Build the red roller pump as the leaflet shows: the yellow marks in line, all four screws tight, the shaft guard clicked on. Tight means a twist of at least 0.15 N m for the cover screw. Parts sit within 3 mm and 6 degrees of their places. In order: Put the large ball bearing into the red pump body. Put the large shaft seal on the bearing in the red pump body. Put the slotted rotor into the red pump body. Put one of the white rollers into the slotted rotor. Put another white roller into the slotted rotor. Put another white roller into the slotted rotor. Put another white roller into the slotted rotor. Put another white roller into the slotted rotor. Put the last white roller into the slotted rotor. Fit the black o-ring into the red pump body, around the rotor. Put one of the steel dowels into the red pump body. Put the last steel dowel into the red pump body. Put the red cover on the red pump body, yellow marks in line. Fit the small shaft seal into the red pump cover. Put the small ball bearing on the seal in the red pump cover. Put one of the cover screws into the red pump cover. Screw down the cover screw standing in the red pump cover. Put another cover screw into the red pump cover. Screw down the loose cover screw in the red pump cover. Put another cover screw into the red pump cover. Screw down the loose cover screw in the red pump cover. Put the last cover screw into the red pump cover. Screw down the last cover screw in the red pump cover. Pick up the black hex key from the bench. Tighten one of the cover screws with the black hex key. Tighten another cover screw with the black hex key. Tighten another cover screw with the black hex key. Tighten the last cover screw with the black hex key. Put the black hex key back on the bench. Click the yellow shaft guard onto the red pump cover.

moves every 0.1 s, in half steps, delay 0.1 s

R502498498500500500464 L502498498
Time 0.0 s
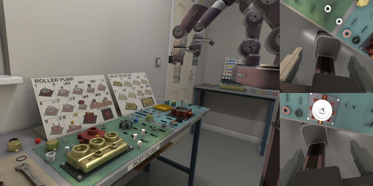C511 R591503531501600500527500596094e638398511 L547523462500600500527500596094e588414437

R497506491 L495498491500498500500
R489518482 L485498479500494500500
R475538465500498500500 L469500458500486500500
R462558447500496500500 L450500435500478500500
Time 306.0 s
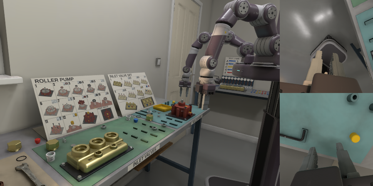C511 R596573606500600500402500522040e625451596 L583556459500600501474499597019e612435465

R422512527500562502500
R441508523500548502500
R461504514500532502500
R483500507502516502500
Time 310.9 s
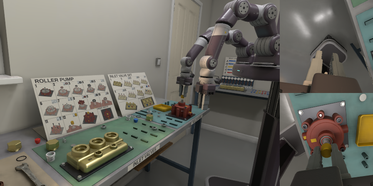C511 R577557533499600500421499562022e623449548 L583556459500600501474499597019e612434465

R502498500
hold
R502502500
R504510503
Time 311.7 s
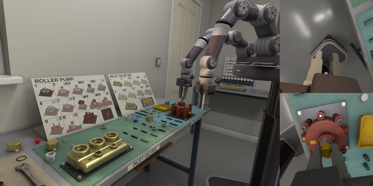C511 R577560533499600500421499562022e623451547 L583556459500600501474499597019e612434465

R504508501
hold
hold
hold
R502506500
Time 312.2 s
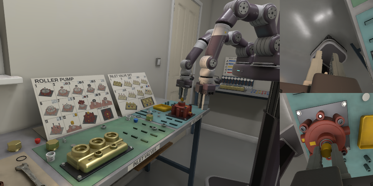C511 R577562533499600500421499562022e623453547 L583556459500600501474499597019e612435465

R502514500
R502514500
R502510500
R502508500
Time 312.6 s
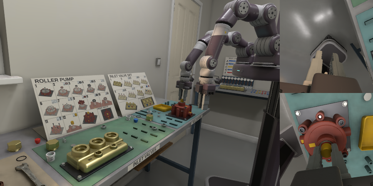C511 R577564533499600500421499562022e622455547 L583556459500600501474499597019e612435465

R502510500
hold
R502508500
hold
hold
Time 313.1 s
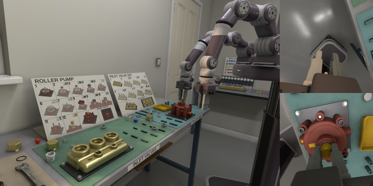C511 R577564533499600500421499562022e622455547 L584556459500600501474499597019e611435465

R502500500
R502492500
hold
hold
R502490500
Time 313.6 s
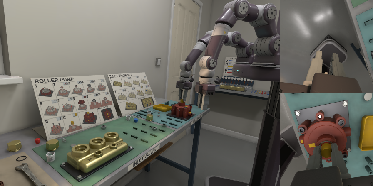C511 R577564533500600500421500562022e622455547 L583556459500600501474499597019e612435465

hold
R502492500
R502494500
R502496500500500502522
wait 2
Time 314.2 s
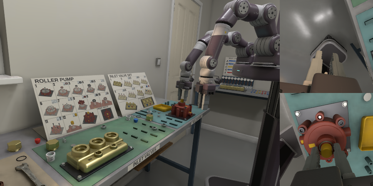C511 R577564533499600500421499562043e622455547 L584556459500600501474499597019e612434465

hold
R504498503500500500516
R504488503
R506470503
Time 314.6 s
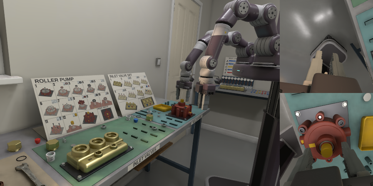C511 R577564533499600500421499562060e622454547 L583556459500600501474499597019e612435465

R511446504
R521426508
R538424513
R552432517
